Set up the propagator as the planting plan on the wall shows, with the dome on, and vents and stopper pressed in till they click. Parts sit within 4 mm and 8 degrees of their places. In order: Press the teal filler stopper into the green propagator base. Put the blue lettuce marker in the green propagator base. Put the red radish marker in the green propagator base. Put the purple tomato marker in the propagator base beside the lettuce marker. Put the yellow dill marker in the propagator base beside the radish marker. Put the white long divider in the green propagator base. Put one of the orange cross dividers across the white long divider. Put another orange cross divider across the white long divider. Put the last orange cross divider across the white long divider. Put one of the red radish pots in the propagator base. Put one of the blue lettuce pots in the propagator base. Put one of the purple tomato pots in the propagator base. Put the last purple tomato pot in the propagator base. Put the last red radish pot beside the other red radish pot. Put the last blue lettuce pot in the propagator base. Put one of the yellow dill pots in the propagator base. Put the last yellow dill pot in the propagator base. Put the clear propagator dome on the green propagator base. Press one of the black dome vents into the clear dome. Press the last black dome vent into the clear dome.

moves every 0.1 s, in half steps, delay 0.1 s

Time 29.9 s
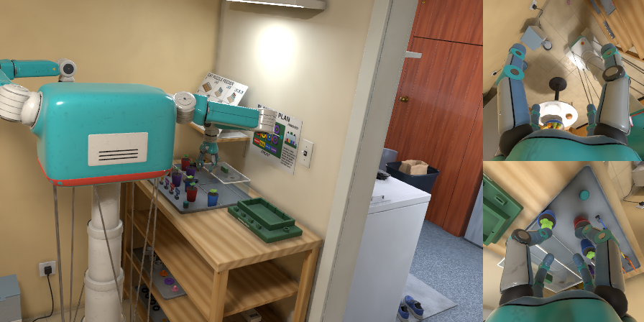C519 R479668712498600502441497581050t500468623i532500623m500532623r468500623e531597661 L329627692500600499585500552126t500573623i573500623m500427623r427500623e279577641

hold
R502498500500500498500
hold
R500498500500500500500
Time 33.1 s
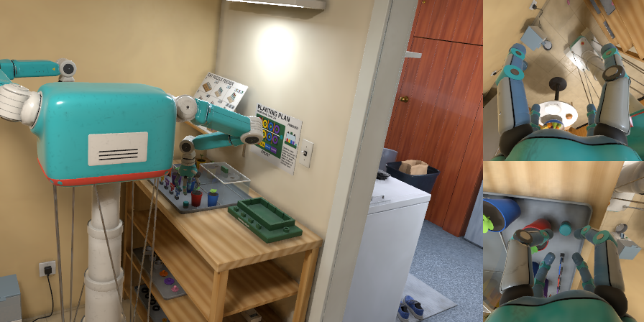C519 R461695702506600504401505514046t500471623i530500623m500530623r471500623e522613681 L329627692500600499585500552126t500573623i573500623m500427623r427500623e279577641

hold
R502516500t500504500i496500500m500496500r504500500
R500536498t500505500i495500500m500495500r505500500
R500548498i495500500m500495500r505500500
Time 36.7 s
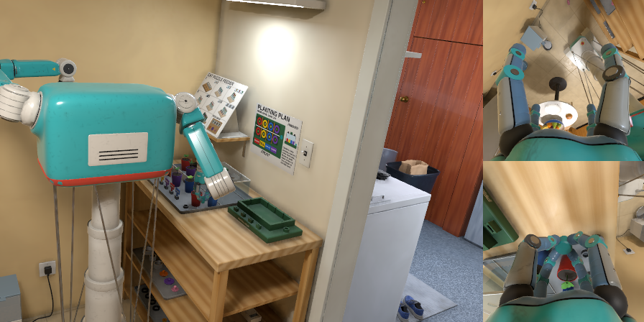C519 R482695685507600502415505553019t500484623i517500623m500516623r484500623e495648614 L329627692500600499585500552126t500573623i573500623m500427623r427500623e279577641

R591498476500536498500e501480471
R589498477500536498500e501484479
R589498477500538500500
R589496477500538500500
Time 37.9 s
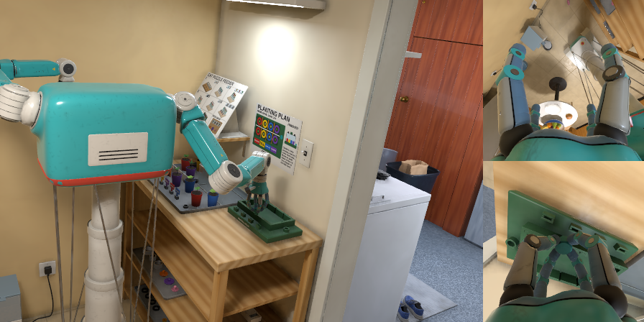C519 R540693668505600496485505599019t500484623i517500623m500516623r484500623e500638606 L329627692500600500585500552126t500573623i573500623m500427623r427500623e279577641

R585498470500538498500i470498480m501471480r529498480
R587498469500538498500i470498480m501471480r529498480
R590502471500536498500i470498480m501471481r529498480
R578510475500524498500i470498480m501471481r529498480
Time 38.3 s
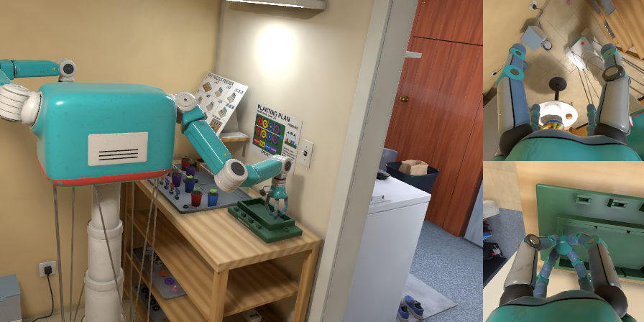C519 R560693661504600495513505599019t500484623i517500623m500516623r484500623e504638611 L329627692500600499585500552126t500573623i573500623m500427623r427500623e279577641

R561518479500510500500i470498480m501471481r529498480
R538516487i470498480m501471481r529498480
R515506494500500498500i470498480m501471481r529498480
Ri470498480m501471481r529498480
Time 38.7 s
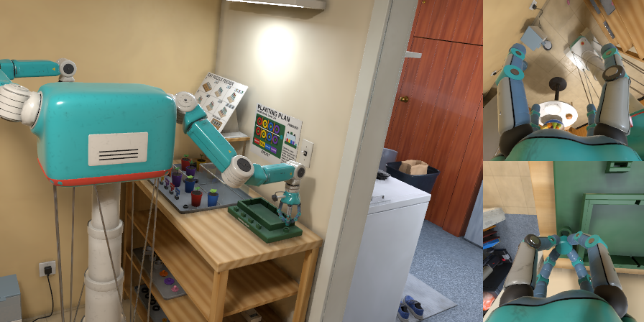C519 R571696658503600495521505598019t500484623i517500623m500516623r484500623e510636617 L329627692500600500585500552126t500573623i573500623m500427623r427500623e279577641

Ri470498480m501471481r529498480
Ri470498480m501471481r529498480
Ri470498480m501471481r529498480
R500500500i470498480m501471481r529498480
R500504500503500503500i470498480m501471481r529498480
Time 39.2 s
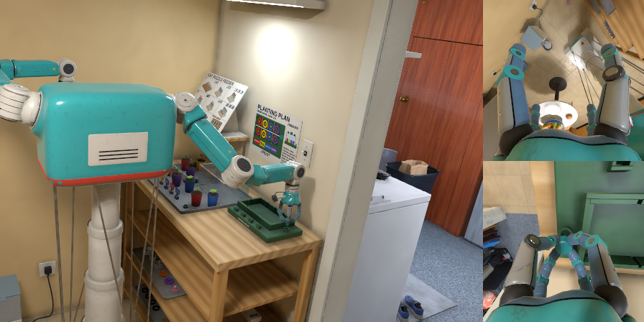C519 R571696658504600494521505598019t500484623i517500623m500516623r484500623e510636617 L329627692500600499585500552126t500573623i573500623m500427623r427500623e279577641

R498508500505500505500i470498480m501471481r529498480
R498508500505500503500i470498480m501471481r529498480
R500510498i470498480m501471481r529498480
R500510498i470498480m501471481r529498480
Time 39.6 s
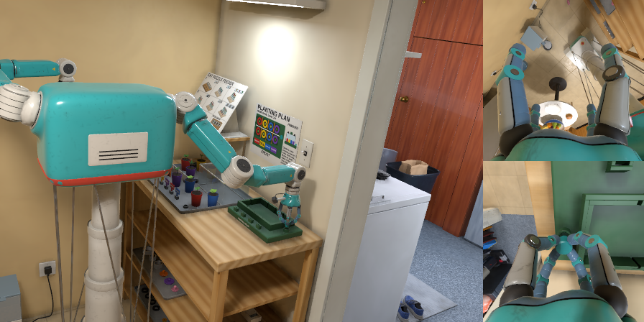C519 R571698658502600497521502598019t500484623i517500623m500516623r484500623e510636618 L329627692500600499585500552126t500573623i573500623m500427623r427500623e279577641

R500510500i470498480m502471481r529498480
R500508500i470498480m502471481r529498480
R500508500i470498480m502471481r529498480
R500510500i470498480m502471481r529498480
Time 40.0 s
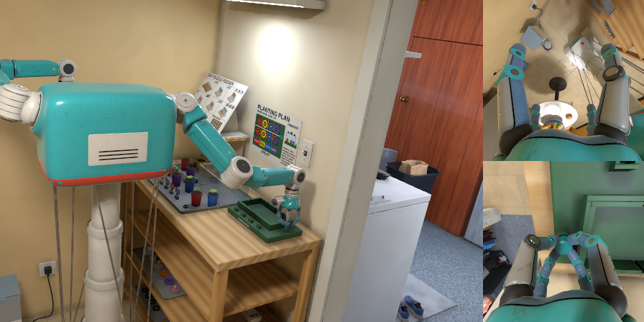C519 R571701658502600497521502598019t500484623i517500623m500516623r484500623e509637619 L329627692500600499585500552126t500573623i573500623m500427623r427500623e279577641

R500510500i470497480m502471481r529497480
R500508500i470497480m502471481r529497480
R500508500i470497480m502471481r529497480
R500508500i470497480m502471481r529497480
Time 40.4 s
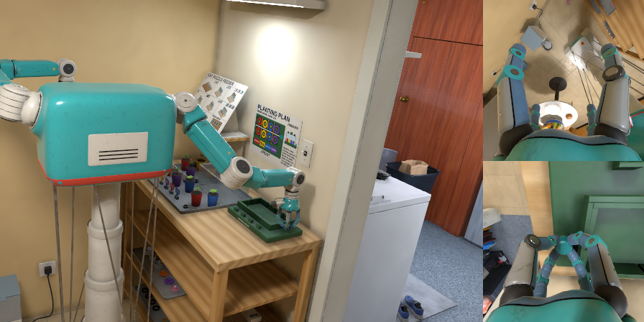C519 R571703658502600497521503598019t500484623i517500623m500516623r484500623e509638619 L329627692500600499585500552126t500573623i573500623m500427623r427500623e279577641

Ri470497480m502471481r528497480
R500508500i470497480m502471481r528497480
Ri470497480m502471481r528497480
Ri470497480m502472481r528497481
Rt500511494i484498492m501484492r516498492
Rt500499500i499500500m500499500r501500500
R500510500t500498500i501500500m500501500r499500500
Rt500498500i502500500m500503500r498500500
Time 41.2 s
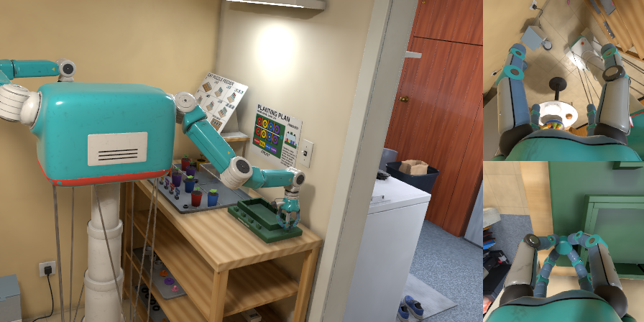C519 R571703658502600497521502598022t500482623i518500623m500517623r483500623e509638619 L329627692500600500585500552126t500573623i573500623m500427623r427500623e279577641

R500508500t500497500i503500500m500504500r497500500
R500506500t500494500i507500500m500508500r492500500
R500494500t500494500i509500501m500509501
R498470500i509500501m500510501
R483452508i508500501m500509501
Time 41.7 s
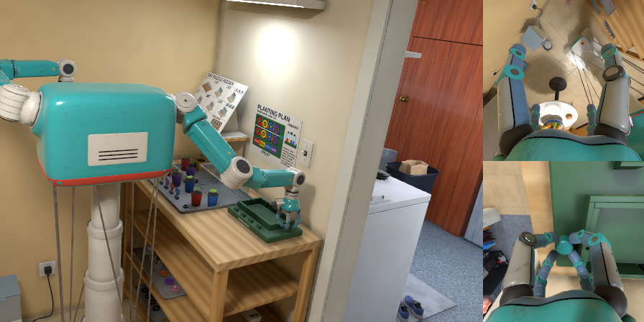C519 R571703658502600497521502598032t500476623i522500622m500522622r477500623e509638619 L329627692500600500585500552126t500573623i573500623m500427623r427500623e279577641

R459446520i502500500m500503500
R436452534i499500500m500499500e477512479
R422464543m500497500
R413474549i498500500
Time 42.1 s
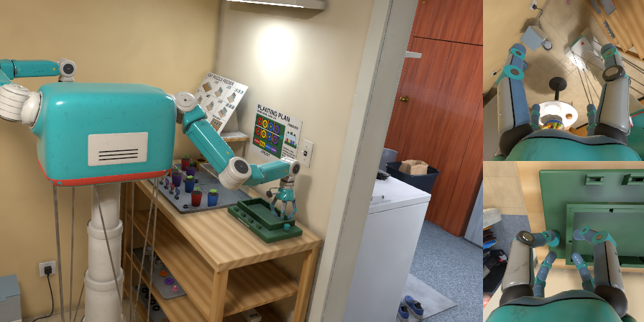C519 R563693662502600497521503598040t500474623i528500623m500528623r475500623e507637615 L329627691500600500585500552126t500573623i573500623m500427623r427500623e279577641

R409480550502502501500
R409484550
R409486548
R409488550e486518510
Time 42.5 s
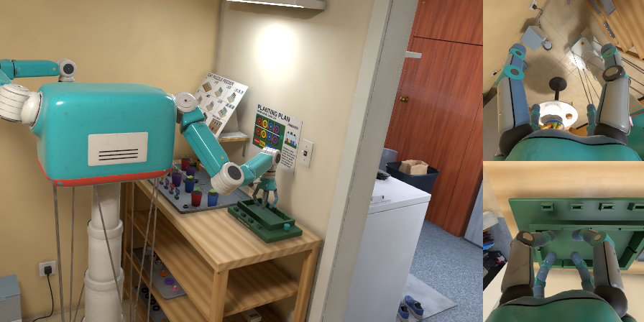C519 R543688672502600498522502598038t500474623i526500623m500526623r475500623e501643613 L329627692500600499585500552126t500573623i573500623m500427623r427500623e279577641

R409488550502500501500e505498505
R409490550e516490507
R409492548e520492516
R409494550e523494527
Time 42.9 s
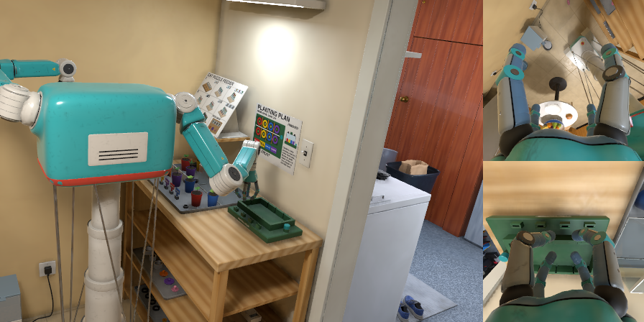C519 R523686683502600498522501598038t500474623i526500623m500526623r474500623e501644615 L329627692500600499585500552126t500573623i573500623m500427623r427500623e279577641

R409494550502500501500e531490536
R407494551e542484546
R407494549501502504500e547480559
R409496550e544480574
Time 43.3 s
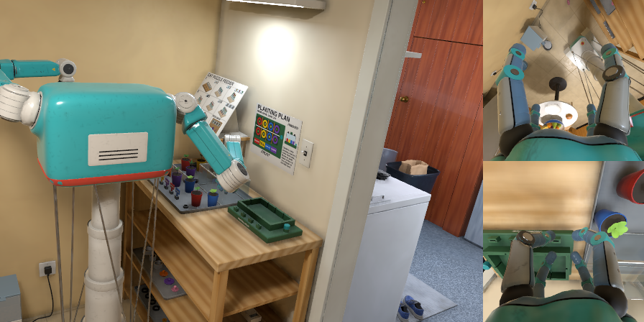C519 R502685694502600499521501598038t500474623i526500623m500526623r474500623e508641623 L329627692500600499585500552126t500573623i573500623m500427623r427500623e279577641

R409496550502500501500e539482587
R407496551502500501500e533484597
R407496549e517494605
R407496549e501502609
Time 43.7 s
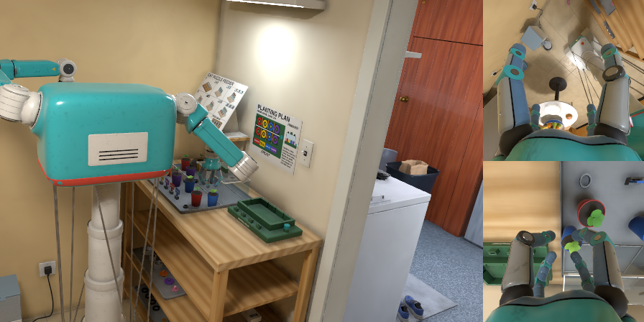C519 R482685705501600499522500598038t500474623i526500623m500526623r474500623e516637641 L329627692500600500585500552126t500573623i573500623m500427623r427500623e279577641

R409498548501500504500e484512605
R409500548e473512605
R409502548e460516602
R419508542e461510589
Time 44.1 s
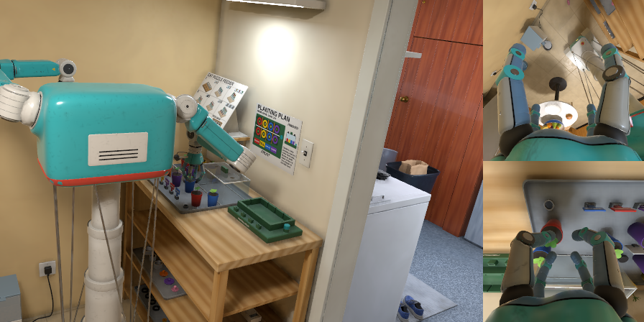C519 R462685716500600500522500597038t500474623i526500623m500526623r474500623e514639665 L329627692500600500585500552126t500573623i573500623m500427623r427500623e279577641

R439518531e467508561
R463516519e475508533
R485506506
R498500499
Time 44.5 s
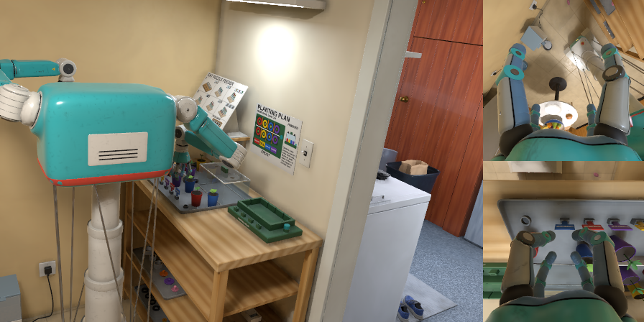C519 R448688723500600500523500597038t500474623i526500623m500526623r474500623e506641680 L329627692500600499585500552126t500573623i573500623m500427623r427500623e279577641

hold
hold
R502518500t500504500i495500500m500495500r505500500
R504540499
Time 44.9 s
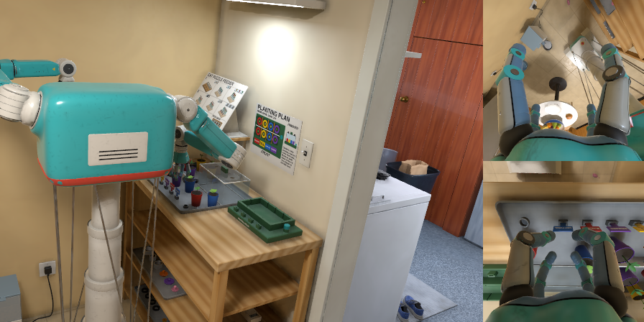C519 R448688723500600500523500597038t500474623i526500623m500526623r474500623e506642680 L329627692500600499585500552126t500573623i573500623m500427623r427500623e279577641

R504552499502502500500t500504500i495500500
R502556500t500504500i495500500m500495500r505500500
R502550500500500500500t500504500i495500500m500495500r505500500
R500538498t500504500i495500500m500495500r505500500
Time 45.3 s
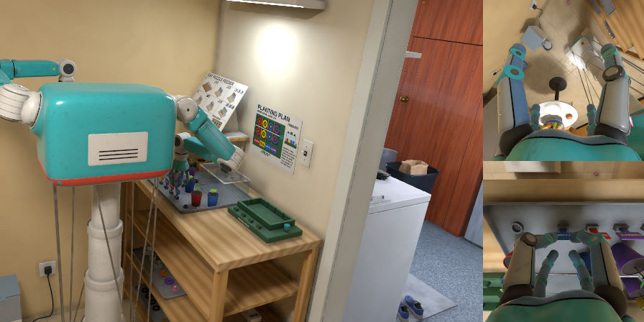C519 R448699724500600500524500597028t500479623i521500623m500521623r479500623e504644677 L329627692500600499585500552126t500573623i573500623m500427623r427500623e279577641

R500520500t500504500i495500500m500495500r505500500
Rt500504500i495500500m500495500r505500500
Rt500504500i494500500m500495500r505500500
Rt500504500i494500500m500495500r505500500
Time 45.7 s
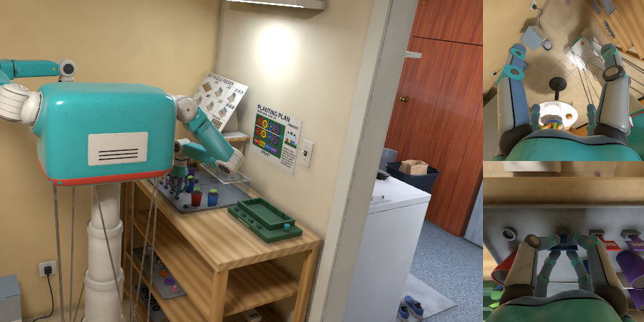C519 R448705724500600500523500597018t500484623i515500623m500515623r485500623e503646676 L329627692500600499585500552126t500573623i573500623m500427623r427500623e279577641

Rt500504501i494500500m500495500r505500500
Rt500504501i494500500m500495500r505500500
Rt500505500m500494500r506500500
Rt500506499i499500499m500499499r501500499
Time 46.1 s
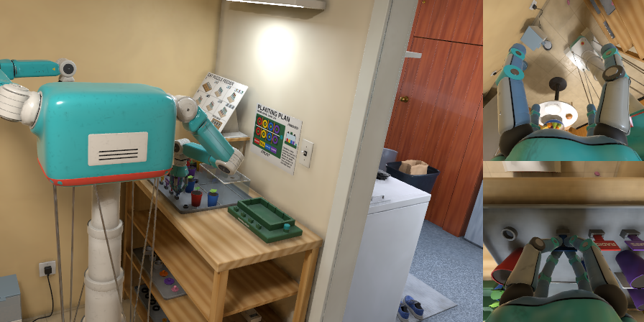C519 R448705724500600500523500597009t500488624i510500624m500511624r489500624e503646676 L329627692500600499585500552126t500573623i573500623m500427623r427500623e279577641

R501498498t500504498i492500496m500494497r506500497
R501494498t500508495i486500492m500487492r513500492
R502474500t500511493i480500488m500481489r519500489
R503452495t500511493m500482489r518500489
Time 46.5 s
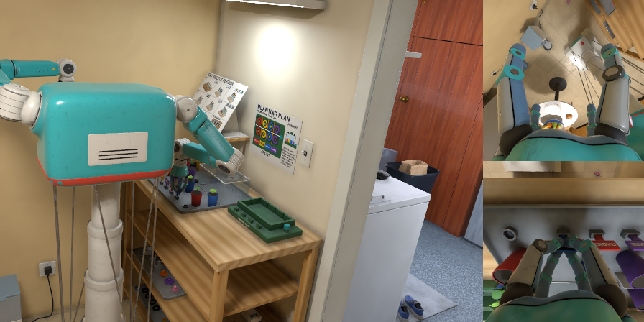C519 R448704724500600500523500597005t500491624i509500624m500509624r491500624e503646676 L329627692500600499585500552126t500573623i573500623m500427623r427500623e279577641

R515438476i482500489
R531436456501500498500m500484490
R547444438
R559454427501500498500
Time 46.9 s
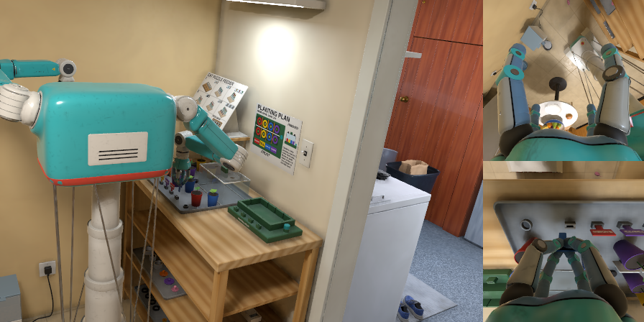C519 R452693719501600501523499597003t500492623i508500624m500508623r492500623e509641674 L329627692500600499585500552126t500573623i573500623m500427623r427500623e279577641

R569466426501500498500
R576476431501500496500
R581486436501500496500
R585494441501500496500
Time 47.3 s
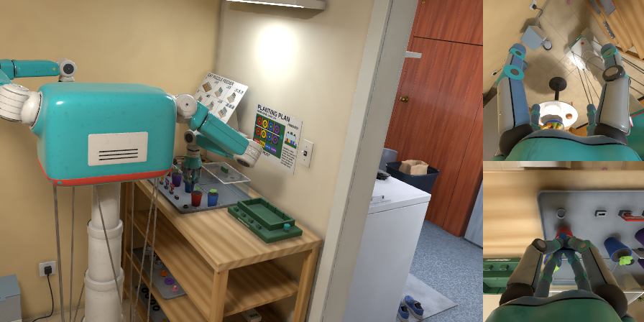C519 R466686703503600502523498597003t500492623i508500624m500508623r492500623e522629657 L329627692500600499585500552126t500573623i573500623m500427623r427500623e279577641

R590500446501498496500
R593504449501498496500
R593506451501500496500e498454396
R594506455503500495500e475486385
